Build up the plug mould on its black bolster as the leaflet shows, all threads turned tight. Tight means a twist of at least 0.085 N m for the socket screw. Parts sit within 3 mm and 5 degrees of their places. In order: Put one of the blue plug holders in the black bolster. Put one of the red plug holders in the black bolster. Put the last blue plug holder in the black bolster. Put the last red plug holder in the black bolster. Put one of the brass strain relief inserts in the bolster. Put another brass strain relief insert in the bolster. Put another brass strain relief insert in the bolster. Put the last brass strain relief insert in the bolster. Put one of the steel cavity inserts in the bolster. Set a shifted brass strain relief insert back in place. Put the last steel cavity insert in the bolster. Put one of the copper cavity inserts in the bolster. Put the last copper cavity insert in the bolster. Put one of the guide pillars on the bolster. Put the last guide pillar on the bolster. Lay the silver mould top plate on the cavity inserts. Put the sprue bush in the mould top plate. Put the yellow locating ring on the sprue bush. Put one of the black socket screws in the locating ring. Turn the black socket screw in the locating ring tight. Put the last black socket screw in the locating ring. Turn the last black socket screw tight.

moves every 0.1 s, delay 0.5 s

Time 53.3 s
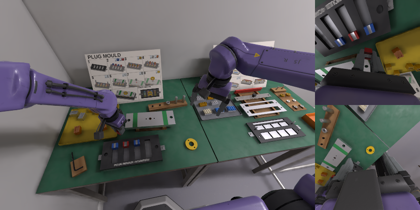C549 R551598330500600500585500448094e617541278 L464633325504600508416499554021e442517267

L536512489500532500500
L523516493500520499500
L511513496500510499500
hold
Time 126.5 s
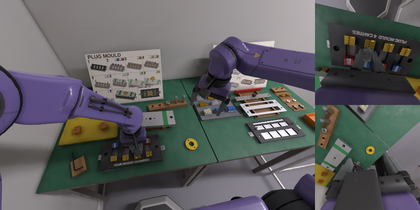C549 R551598330500600500585500448094e617541278 L481642308501600491401500485037e454520269

L500493499
L498485499
L488482494
L474485488
L461491482
L453496478
L452499477
L454501478
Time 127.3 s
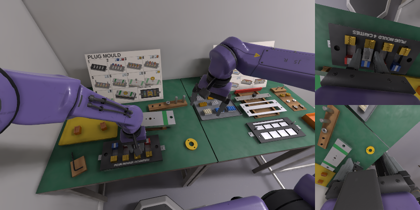C549 R551598330500600500585500448094e617541278 L480640308501600492401500485038e453518267

L465505483499500500500
L477509489
L488514494
L495517498
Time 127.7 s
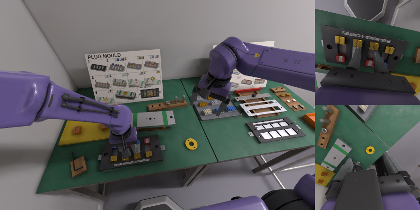C549 R551598330500600500585500448094e617541278 L469637302501600492401500486038e445514262

L498514499
hold
L500503500
hold
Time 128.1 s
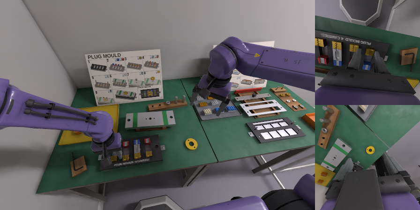C549 R551598331500600500585500448094e617541278 L458638297502600491401501485038e440513261

hold
hold
L500500500500500500462
L500499501
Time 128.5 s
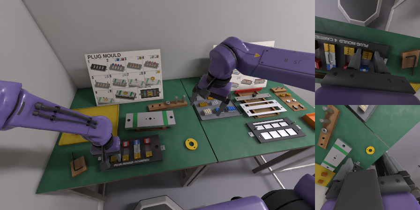C549 R551598330500600500585500448094e617541278 L457643297502600491401500485038e440515263

hold
L500499500
L500499499
L500499497
L501500496
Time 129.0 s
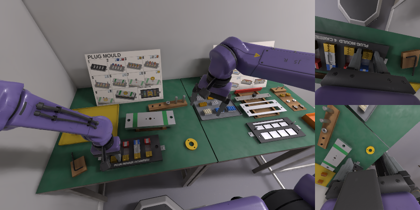C549 R551598330500600500585500448094e617541278 L457643297502600491401500485025e441515263

L501500496
hold
hold
hold
hold
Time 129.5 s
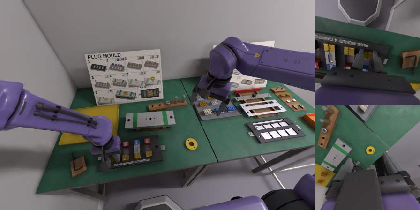C549 R551598330500600500585500448094e617541278 L457642297502600491401500485025e441515263

L500499499
hold
hold
L500499499500500500511
hold
L500499499
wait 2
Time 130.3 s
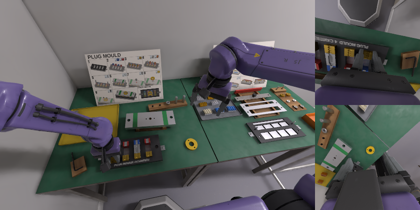C549 R551598330500600500585500448094e617541278 L457642296502600491401500485025e441514263

hold
L499493501
L497481502500498500500
L486474513501492500500
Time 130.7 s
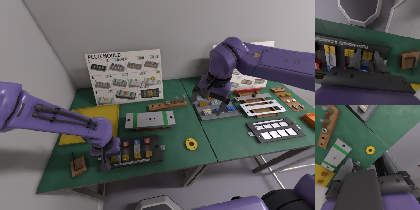C549 R551598330500600500585500448094e617541278 L457642296502600491401500485036e441514263

L470478528501481500500
L453487544501471500500
L443495554501465501500
L438499557502463501500
L437500558502462502500
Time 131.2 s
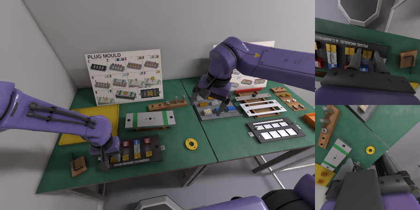C549 R551598330500600500585500448094e617541278 L456638297502600491401500483036e439512259

L437500557502462502500
L437500558502462503500
L436500558502462503500
L436501558502461503500e484533531
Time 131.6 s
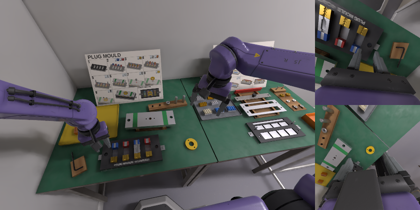C549 R551598330500600500585500448094e617541277 L441635312504600493413501451036e434515262

L436501558502461503500
L436501558501462503500
L437500557501462503500
L438501557501463503500
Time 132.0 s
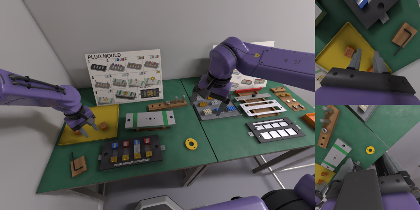C549 R551598331500600501585500448094e617541278 L421635331504600497440500420036e430522272

L447506549501468503500
L461515536501476502500
L477518521501486501500
L489514509501493501500
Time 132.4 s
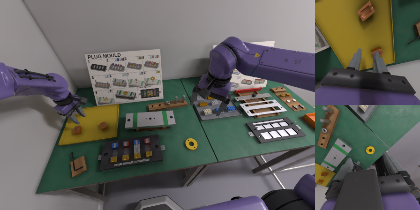C549 R551598330500600501585500448094e617541278 L401634349502600499479499402036e424536283

L497507504
hold
hold
hold
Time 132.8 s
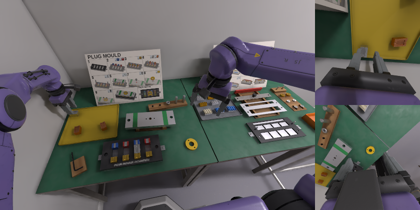C549 R551598330500600500585500448094e617541277 L386638362501600499509499400036e418555290

hold
hold
hold
L500500501
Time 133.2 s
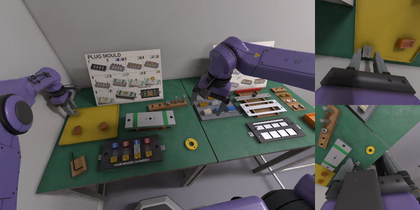C549 R551598330500600500585500448094e617541278 L385639363500600500511500401036e417557291

hold
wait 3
L500506500
L500512500
L500518500
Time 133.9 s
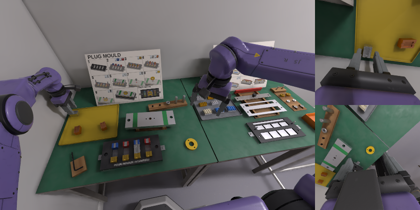C549 R551598330500600500585500448094e617541278 L385639364500600500511500401036e417557291

L500518500
L500514500
L500507500
hold
hold
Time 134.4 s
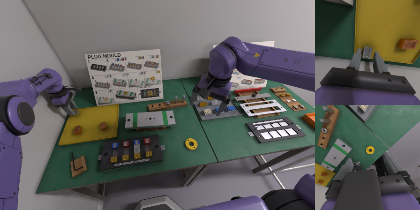C549 R551598330500600500585500448094e617541278 L385642364500600500511500401036e417559291

hold
L500500500500500500464
hold
hold
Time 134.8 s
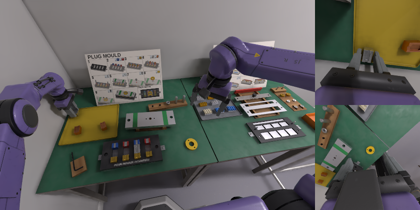C549 R551598330500600500585500448094e617541278 L385646364500600500511500401036e417561292

hold
hold
hold
L500493500
L500480500
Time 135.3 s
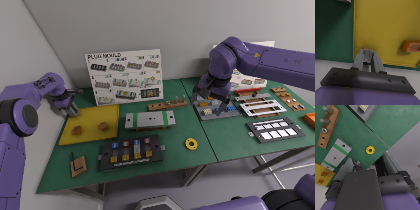C549 R551598330500600500585500448094e617541278 L385646364500600500511500401026e417561292

L506468495501504500500
L518461485501511500500
L534465472500520500500
L548477459500529500500
L558489451499535500500
L563496446499539500500
L565499445499540500500
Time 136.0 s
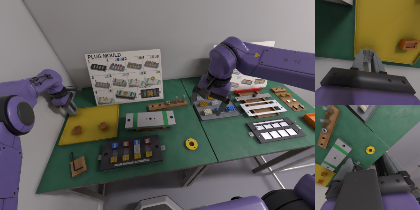C549 R551598330500600500585500448094e617541277 L387639362500600501507501400026e419554290

L565499444499540500500
L565500445499540500500
L565499445499541500500
L565500445499541500500
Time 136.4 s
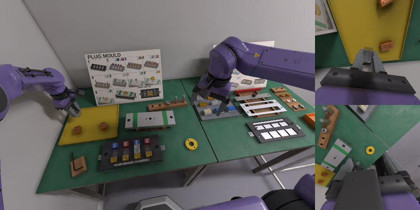C549 R551598330500600500585500448094e617541278 L405633347500600501468501405026e426533281

L565500445499541500500
L565500445499540500500
L564499446499539500500e512482472
L557501452499535500500e510487477
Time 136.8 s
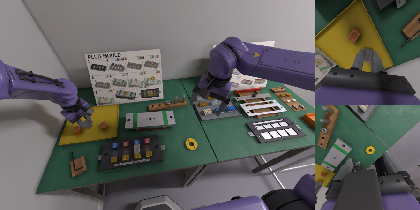C549 R551598330500600500585500448094e617541278 L423633331500600501435500424026e433520271

L546504461499529499500e508492485
L531505474500520499500e506497493
L517504486
hold
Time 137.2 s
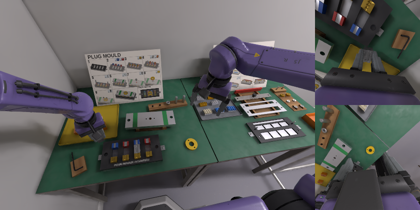C549 R551598330500600500585500448094e617541278 L444633314499600501409500459026e439513261

hold
hold
hold
L500500500
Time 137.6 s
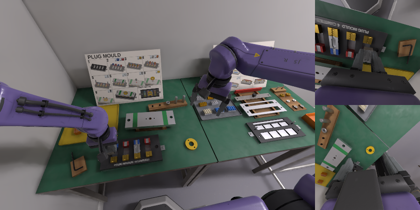C549 R551598330500600500585500448094e617541278 L455634303500600501401500484026e442511257

L500502500
L500504500
L500505500
L500506500
L500507499
L500507499
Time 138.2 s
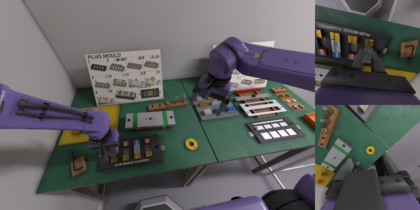C549 R551599330500600500585500448094e617541278 L456635303500600500401500485026e442511257

L500507500
L500507500
L500507500
L500507499
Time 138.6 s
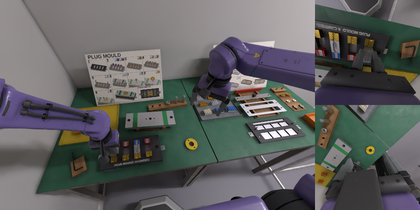C549 R551599330500600500585500448094e617541278 L456637303500600501401500485026e442512258

L500507500
L500507500
L500506500
L500505500
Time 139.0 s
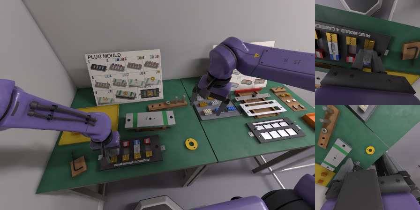C549 R551598330500600500585500448094e617541278 L456639303500600500401500485026e443513261

L500503500
hold
hold
L500499500
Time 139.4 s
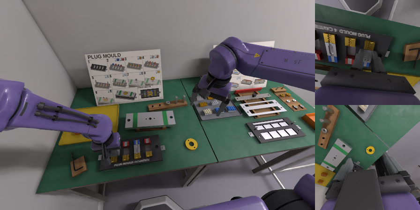C549 R551599330500600500585500448094e617541278 L456642303500600500401500485026e443514263

hold
hold
hold
hold
L500500500500500500510
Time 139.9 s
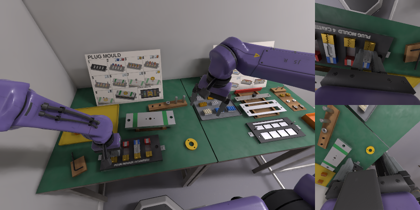C549 R551599330500600500585500448094e617541278 L456642303500600500401500485026e444515263

hold
hold
hold
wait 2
L499493501
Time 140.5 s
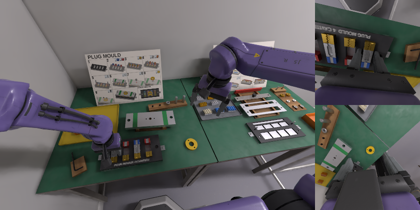C549 R551598330500600500585500448094e617541278 L456642303500600500401500485036e444515263

L498480502
L490474515500496500500
L478477535500491500500
L465487555499486500500
L456495568499484500500
L453499573499483500500
L453500572500483500500
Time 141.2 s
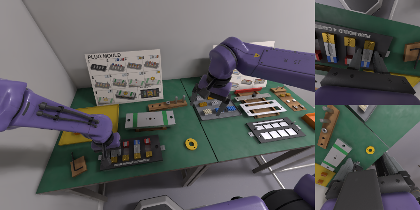C549 R551599330500600500585500448094e617541278 L455638304500600501401500485036e442513260

L459505562501485501500
L470514545501489501500
L482518527
L492514514
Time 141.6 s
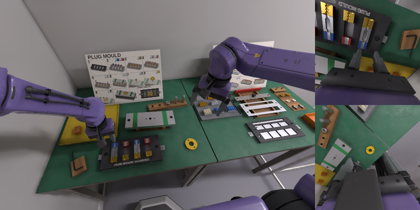C549 R551598330500600500585500448094e617541278 L446635320500600500404500472036e436518267

L497507505
hold
hold
hold
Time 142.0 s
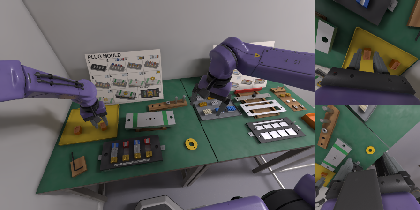C549 R551598330500600500585500448094e617541278 L434637339500600499410500457036e433527278

L500506501500499500500
L500513501
L500518501500498500500
L500519501
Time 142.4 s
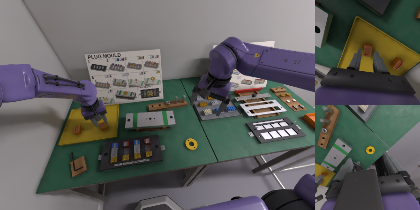C549 R551598331500600500585500448094e617541278 L432640342500600500410500456036e433529279

L500514500
hold
hold
hold
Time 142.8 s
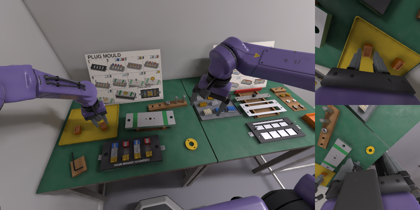C549 R551598330500600500585500448094e617541278 L432642342500600500411500455036e433530280

hold
hold
L500500500500500500464
hold
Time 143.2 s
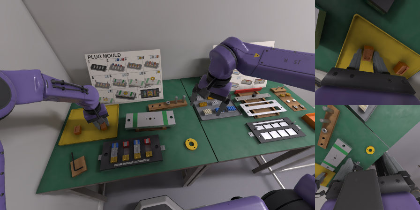C549 R551599330500600500585500448094e617541278 L432646342500600500411500454036e433532282

hold
hold
hold
hold
